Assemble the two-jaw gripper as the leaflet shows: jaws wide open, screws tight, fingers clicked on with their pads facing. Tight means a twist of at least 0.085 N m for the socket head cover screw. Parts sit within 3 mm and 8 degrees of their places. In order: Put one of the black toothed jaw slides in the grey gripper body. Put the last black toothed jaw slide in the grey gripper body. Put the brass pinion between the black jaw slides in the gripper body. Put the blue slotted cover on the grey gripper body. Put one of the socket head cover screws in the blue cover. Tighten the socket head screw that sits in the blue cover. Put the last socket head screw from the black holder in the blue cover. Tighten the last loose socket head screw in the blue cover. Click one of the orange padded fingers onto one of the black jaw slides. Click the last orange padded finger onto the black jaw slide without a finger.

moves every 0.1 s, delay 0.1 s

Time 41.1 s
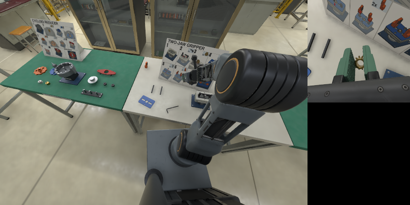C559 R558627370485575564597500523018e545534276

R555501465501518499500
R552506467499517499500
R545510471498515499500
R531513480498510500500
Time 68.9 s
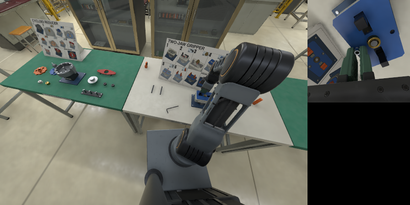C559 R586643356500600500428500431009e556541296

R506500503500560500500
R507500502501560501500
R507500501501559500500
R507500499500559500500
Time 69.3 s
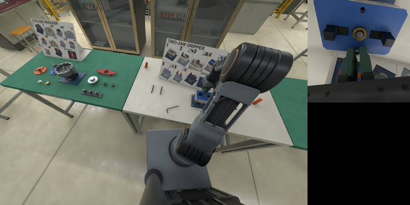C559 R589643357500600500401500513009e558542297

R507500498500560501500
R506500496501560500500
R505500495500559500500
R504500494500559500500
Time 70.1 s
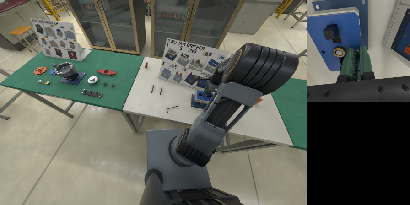C559 R591643353500600500532500595011e558541295

R500500499500509500500
R500500503499477500500
R500500505499452500500
R500500506500442499500
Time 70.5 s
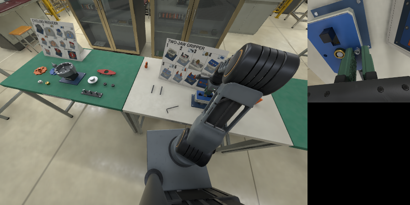C559 R591643354500600500507500600014e558542296

R499500506500441499500
R497500506500440499500
R496500506499440500500
R495499505499441500500
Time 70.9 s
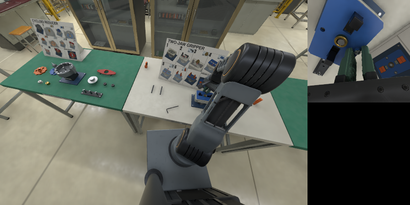C559 R590643356500600500427500568014e558542297

R495500503500441500500
R494500501500440499500
R493500500500440499500
R493500499500440499500
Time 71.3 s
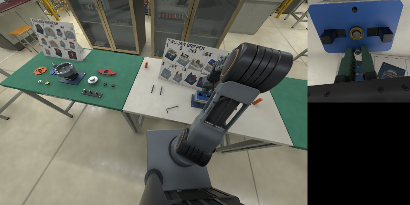C559 R588643357500600500401500486014e557542297

R494500497500441500500
R495500496499441500500
R496500496499440499486
R497500495500440499500
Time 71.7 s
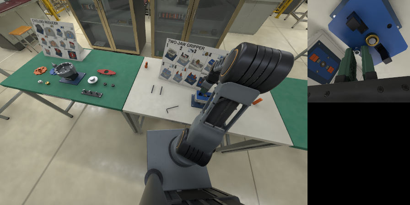C559 R585643356500600500449500414014e556541296

R498500494500445500500
R499500496500466500500
R500500499500491500500
R501500503500522500500
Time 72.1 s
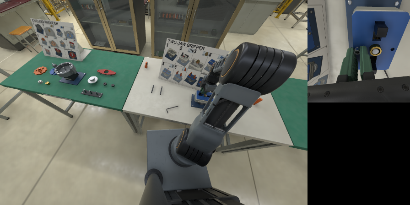C559 R585643354500600500498500400009e556541295

R502500505500547500500
R503500506500558500500
R504500505501560501500
R505500504501560501500
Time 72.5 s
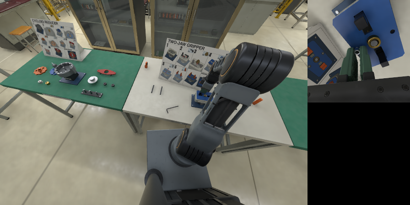C559 R586643356500600500428500431009e556541296

R506500503500560500500
R507500502500559500500
R507500500500559501500
R507500499501560501500
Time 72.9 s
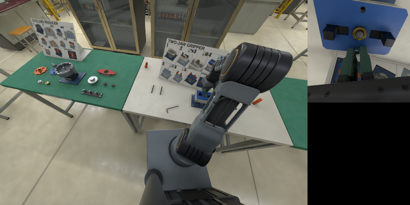C559 R589643357500600500401500513009e558542297

R507500497500560500500
R506500496500559500500
R505500495500559500500
R503500494500560500500
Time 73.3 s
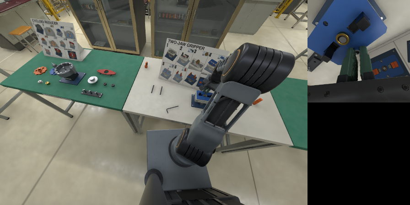C559 R591643356500600500448500585009e559542297

R502500494500560500500
R500500493501559501500
R499500494501555501500
R499500496500535500500
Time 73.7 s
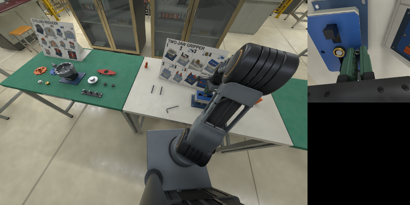C559 R591644353500600501532499595009e558541295

hold
R500500500500502500500
hold
R500500500500500500514
R500500500500500500505
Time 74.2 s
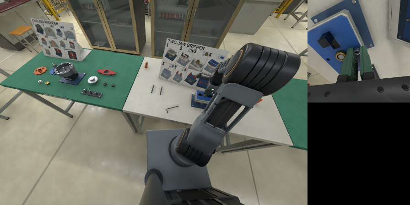C559 R591643352500600500543500590009e558541295

hold
hold
hold
R500500499
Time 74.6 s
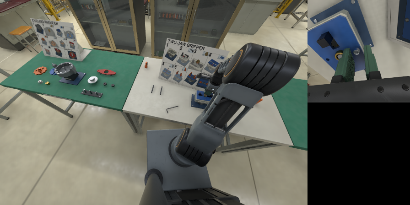C559 R591643353501600501543499590022e558541295

hold
hold
hold
hold
R500499503499475500500
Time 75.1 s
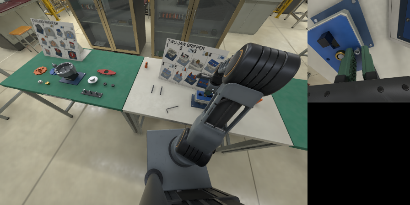C559 R591643352500600500543499590014e558541295

R501499506499450500500
R500500507500441500500
R499500506500440500500
R497500506500440499500
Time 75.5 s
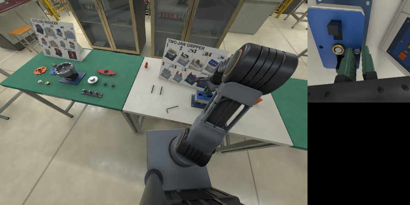C559 R591643355500600500475500597014e558542296

R496500505500440499500
R495500504500441499500
R495500503500441499500
R494500502499440500500
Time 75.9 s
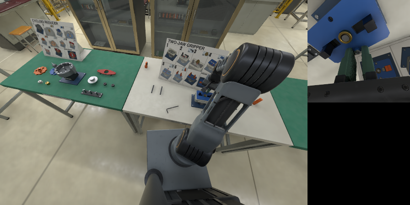C559 R589643357500600500409500541014e558542297

R493499501499440500500
R493500499500441499500
R494500497500441499500
R495500496500440499500
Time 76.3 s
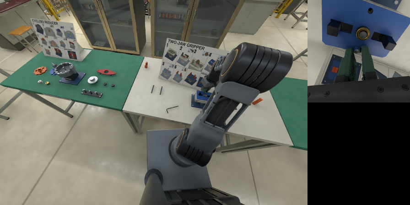C559 R587643357500600500411500454014e557542297

R496500495500440500486
R497500494499441500500
R498500494499445499500
R499500497500465499500
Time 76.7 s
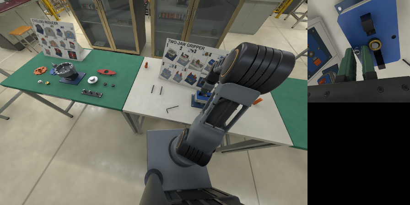C559 R585643354500600500479500402014e556541295

R500500499500491500500
R501500503500523500500
R502500505500548500500
R503500506501558501500
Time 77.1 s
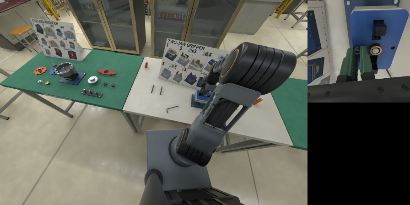C559 R585643355500600500475500403009e556541296

R504500505501559501500
R505500504501559500500
R506500503500560500500
R507500502500560501500
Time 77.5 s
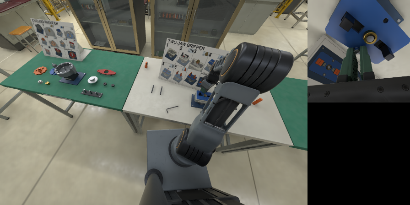C559 R587643357500600500409500458009e557542297

R507500500501559501500
R507500498501559500500
R506500497500560500500
R505500496500560501500
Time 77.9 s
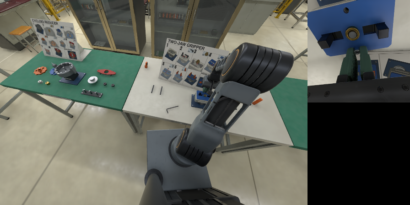C559 R590643357500600500411500545009e558542297

R504500495500559501500
R503500494500559500500
R502500493500560500514
R500500493500560501505
